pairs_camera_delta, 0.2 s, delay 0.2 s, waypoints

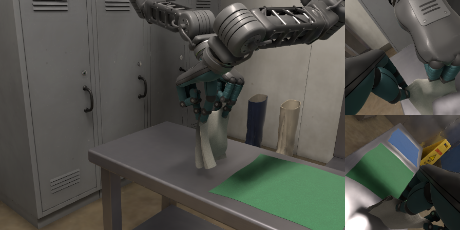R 120 -8 825, -14 98 17, 75 22 -62, 0, tips 14 38 125, 16 53 126, 7 45 63, -10 43 56. L 59 1 769, 4 93 37, 75 22 -62, 0, tips 15 -34 125, 17 -48 125, 6 -45 63, -10 -43 56. Camera 831, 2 -95 -30

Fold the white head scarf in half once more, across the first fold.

R: position x=+1 y=+1 z=+1 rotation rx=-0.4 ry=-0.1 rz=+0.3 grip=+1 thumb thumb_x=+2 thumb_y=+16 thumb_z=-5 index index_x=+2 index_y=-14 index_z=-5 middle middle_x=+0 middle_y=+0 middle_z=+0 ring ring_x=+0 ring_y=+0 ring_z=+0 | L: position x=+0 y=+1 z=+2 rotation rx=-0.4 ry=+0.4 rz=+0.4 thumb thumb_x=+2 thumb_y=-20 thumb_z=-7 index index_x=+3 index_y=+17 index_z=-8 middle middle_x=+0 middle_y=+1 middle_z=+1 ring ring_x=+0 ring_y=+1 ring_z=+1
